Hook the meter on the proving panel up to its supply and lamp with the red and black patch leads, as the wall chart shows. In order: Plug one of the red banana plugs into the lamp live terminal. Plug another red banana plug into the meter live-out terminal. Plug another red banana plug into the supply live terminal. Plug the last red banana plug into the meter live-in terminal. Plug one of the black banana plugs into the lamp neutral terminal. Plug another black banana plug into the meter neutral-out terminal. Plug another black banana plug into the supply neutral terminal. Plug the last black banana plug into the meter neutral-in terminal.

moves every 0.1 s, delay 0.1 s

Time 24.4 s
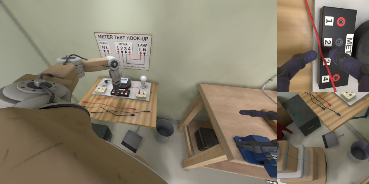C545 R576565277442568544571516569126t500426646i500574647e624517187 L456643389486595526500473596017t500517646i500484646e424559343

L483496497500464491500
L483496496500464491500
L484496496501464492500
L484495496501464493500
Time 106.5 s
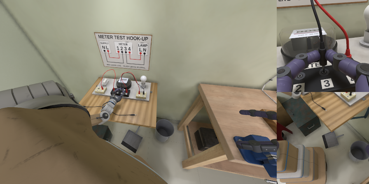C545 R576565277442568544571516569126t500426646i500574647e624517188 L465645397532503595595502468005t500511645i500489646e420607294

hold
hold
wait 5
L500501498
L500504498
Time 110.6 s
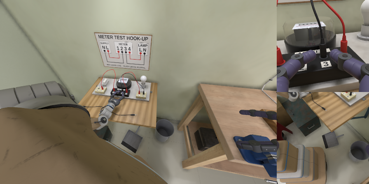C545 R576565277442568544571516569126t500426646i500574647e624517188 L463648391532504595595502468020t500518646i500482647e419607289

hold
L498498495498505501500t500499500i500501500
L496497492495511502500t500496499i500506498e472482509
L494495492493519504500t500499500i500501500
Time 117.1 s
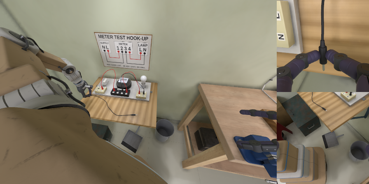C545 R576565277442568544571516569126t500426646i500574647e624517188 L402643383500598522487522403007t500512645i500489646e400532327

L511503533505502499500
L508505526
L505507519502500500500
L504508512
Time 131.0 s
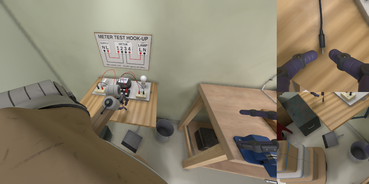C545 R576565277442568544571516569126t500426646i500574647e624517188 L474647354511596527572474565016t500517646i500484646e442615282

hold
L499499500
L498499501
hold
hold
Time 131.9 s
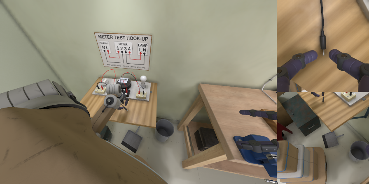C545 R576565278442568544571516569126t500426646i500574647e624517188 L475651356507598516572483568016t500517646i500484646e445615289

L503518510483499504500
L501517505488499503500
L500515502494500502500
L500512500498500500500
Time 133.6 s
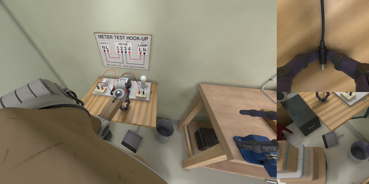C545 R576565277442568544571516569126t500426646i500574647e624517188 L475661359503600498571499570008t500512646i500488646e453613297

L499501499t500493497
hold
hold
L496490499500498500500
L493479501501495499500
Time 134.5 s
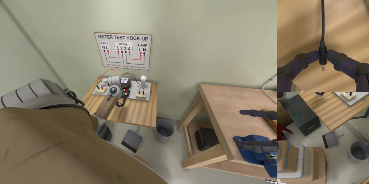C545 R576565277442568544571516569126t500426646i500574647e624517188 L467648362508600505557491582007t500512645i500488646e447612299

L470482528508479496500
L473487533508479497500
L479493536508481498500
L484498537507484498500
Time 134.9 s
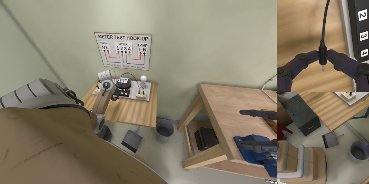C545 R576565277442568544571516569126t500426646i500574647e624517188 L457643376510598518531479593007t500512645i500488646e446610304

L491502534506488499500
L496505529504491500500
L499508522503494501500
L500509516502497501500
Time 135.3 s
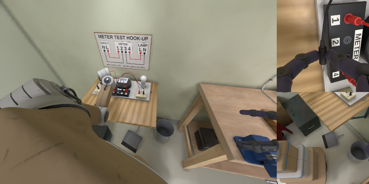C545 R576565277442568544571516569126t500426646i500574647e624517188 L454646388508597525517474595007t500512645i500488646e451607311

L501506508502499500500
hold
hold
hold
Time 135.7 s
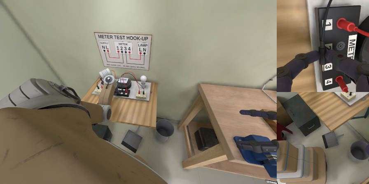C545 R576565277442568544571516569126t500426646i500574647e624517188 L454647391508596526516473595007t500512645i500488646e454607312

hold
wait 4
L499503500500499502500
L499508501501498503500
L499510501501499503500
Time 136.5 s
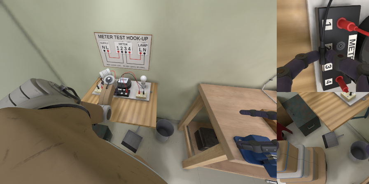C545 R576565277442568544571516569126t500426646i500574647e624517188 L454648391507596526516473595007t500512645i500488646e453607312

L500510499
L500508498
hold
hold
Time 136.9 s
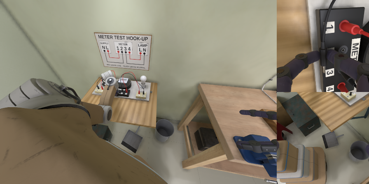C545 R576565277442568544571516569126t500426646i500574647e624517188 L454651392504596528516472595007t500513645i500489645e454607312

L500493499t500489496i500512496
L499481499499500501500t500481492i500523489
L499471502502503508500t500474486i500534480
L499471501504507515500i500535478
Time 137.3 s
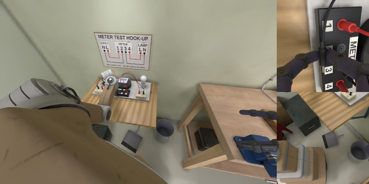C545 R576565277442568544571516569126t500426646i500574647e624517188 L454647391503596528516472595006t500511645i500488646e449606313

L499477502507511521500
L499483502509514523500
L500489501511517522500
L501492500512520519500
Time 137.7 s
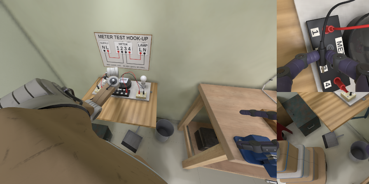C545 R576565277442568544571516569126t500426646i500574647e624517188 L453639393482591537537471589005t500511645i500489645e438604315

L501495499513523517500
L501496498514524515500
L501498497514525513500
L502499497514526512500
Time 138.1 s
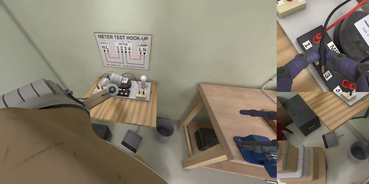C545 R576565277442568544571516569126t500426646i500574647e624517188 L453637394475577559568471567005t500511645i500489645e424601312

L502499498514526511500e480503472
L501499499515525511500
L501500499517523511500
L501500501519522511500
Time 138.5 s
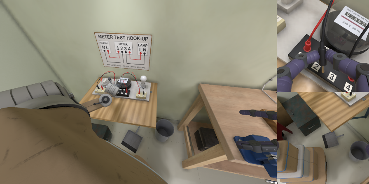C545 R576565277442568544571516569126t500426646i500574647e624517188 L455636394489559580591474532005t500511645i500489645e414600302

L501500503521519511500
L501499505523516512500
L500499506523511511500
L500499506522508509500
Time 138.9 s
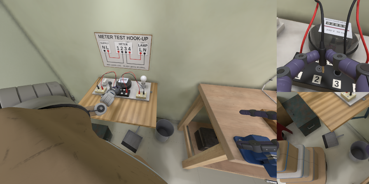C545 R576565277442568544571516569126t500426646i500574647e624517188 L456636396506530595599488497005t500511645i500489645e409598298

L499500505520506507500
L499502503517505505500
L500507501511503502500
L500512500505502501500
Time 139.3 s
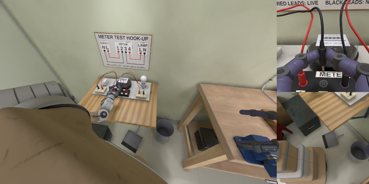C545 R576565277442568544571516569126t500426646i500574647e624517188 L456637399512506599599500488005t500511645i500489645e415603297

L500509499
hold
hold
hold
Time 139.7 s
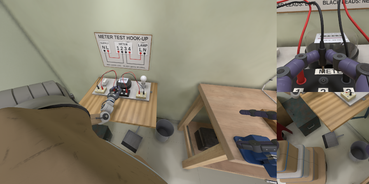C545 R576565277442568544571516569126t500426646i500574647e624517188 L456640399513504599599500487005t500511645i500489645e417604297

hold
L499504501503500499500
L499510501506500498500
L500512500
L500509499
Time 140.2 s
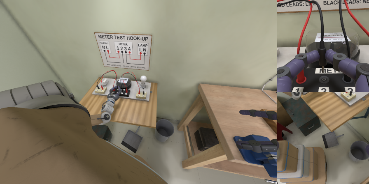C545 R576565277442568544571516569126t500426646i500574647e624517188 L456642399513500599599500487005t500511645i500489645e422607297

L500507499
L500506498
hold
hold
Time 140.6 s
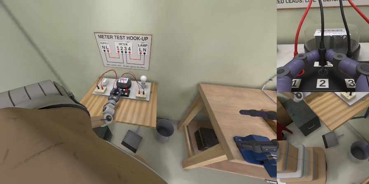C545 R576565277442568544571516569126t500426646i500574647e624517188 L456646399513498599599499486005t500511645i500489645e426609296

hold
hold
hold
hold
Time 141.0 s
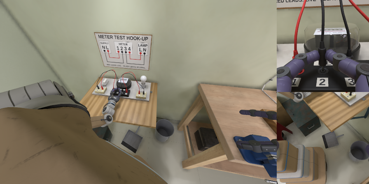C545 R576565277442568544571516569126t500426646i500574647e624517188 L456646399513498599599499487005t500511645i500489645e426609296

hold
hold
L499502499
L499505499
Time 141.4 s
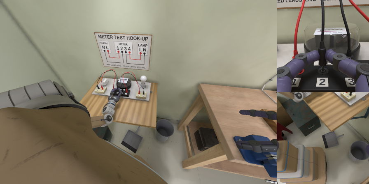C545 R576565277442568544571516569126t500426646i500574647e624517188 L456646399513498599599499487005t500511645i500489645e426609296

L500506499
L500508499
L499507499
L499507499
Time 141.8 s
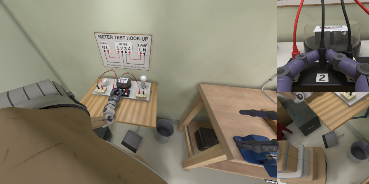C545 R576565277442568544571516569126t500426646i500574647e624517188 L456648400513498599599499487005t500511645i500489645e429610297

L500507499
L500508499
hold
L499504499
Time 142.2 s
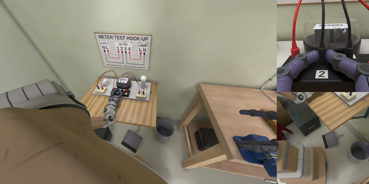C545 R576565278442568544571516569126t500426646i500574647e624517189 L456650400513498599599499487005t500510645i500488645e431610298

hold
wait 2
L499501499
L499499499
L499498499
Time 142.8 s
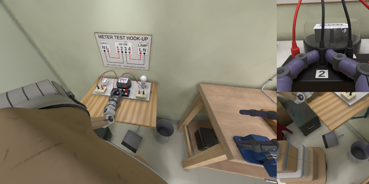C545 R576565278442568544571516569126t500426646i500574647e624517188 L456650400513498599599499487005t500510645i500488645e430610297

L499497499
hold
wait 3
Lt500488494i500520491
L499499499t500499500i500501500
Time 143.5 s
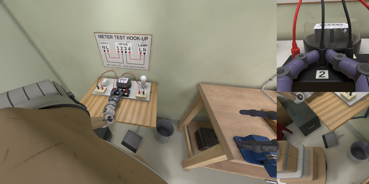C545 R576565277442568544571516569126t500426646i500574647e624517188 L456650399513499599599499487006t500511645i500488646e429610296

Lt500502500i500498500
L500499499t500503500i500496500
L500499498t500503499i500496499
L500499496i500497500
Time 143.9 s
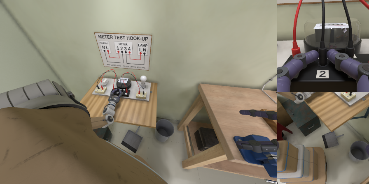C545 R576565277442568544571516569126t500426646i500574647e624517188 L456650399513498599599499487012t500514646i500486646e430610297

L499499493t500503500
L498497489t500503501i500498501
L498496485
L497495483e490498493
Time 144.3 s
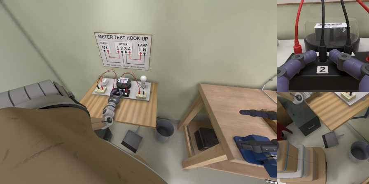C545 R576565277442568544571516569126t500426646i500574647e624517188 L455649395513499599599499487018t500518646i500483646e427610294

L498496488t500501500e494498497
L499497495i500499500
hold
hold
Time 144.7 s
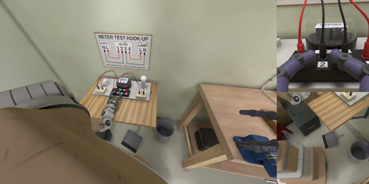C545 R576565277442568544571516569126t500426646i500574647e624517188 L455649392513499599599499487020t500519646i500482646e425609293

L498493489498500500500
L496487478495500501500
L495479472490500502500
L496472474487500502500
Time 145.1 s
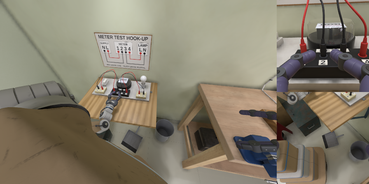C545 R576565277442568544571516569126t500426646i500574647e624517188 L454646387513504599599500487020t500519646i500482646e419607290

L497467477485500502500
L498466480484500502500
L499467482485501502500e469468510
L499469485487501501500e476470513
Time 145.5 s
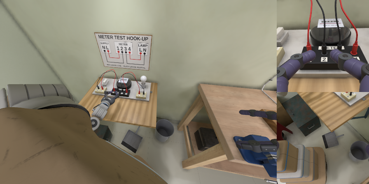C545 R576565278442568544571516569126t500426646i500574647e624517188 L453634378512527596599500487021t500519646i500482646e401595289

L498472487489500501500e482474513
L499475490491500501500
L499484494495500501500
hold
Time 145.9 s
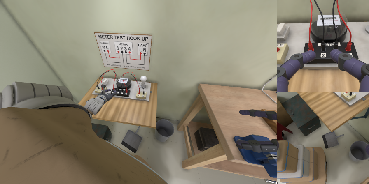C545 R576565278442568544571516569126t500426646i500574647e624517188 L452624373513541590599499486021t500519646i500482646e393583294

L500497499500499500500
hold
hold
hold
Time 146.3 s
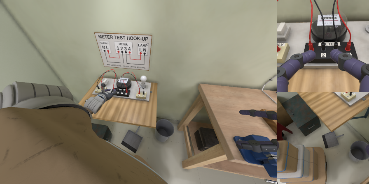C545 R576565278442568544571516569126t500426646i500574647e624517188 L452623373512542590599500487021t500519646i500482646e392582294

hold
hold
hold
hold
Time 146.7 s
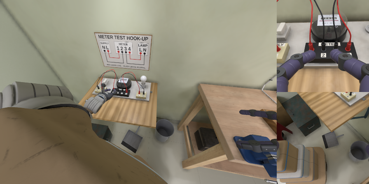C545 R576565278442568544571516569126t500426646i500574647e624517188 L452623373512542590599500487021t500519646i500482646e392582294

hold
hold
hold
hold
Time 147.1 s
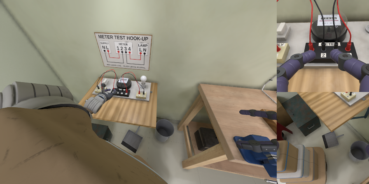C545 R576565278442568544571516569126t500426646i500574647e624517188 L452623373512542590599500487021t500519646i500482646e392582294

done
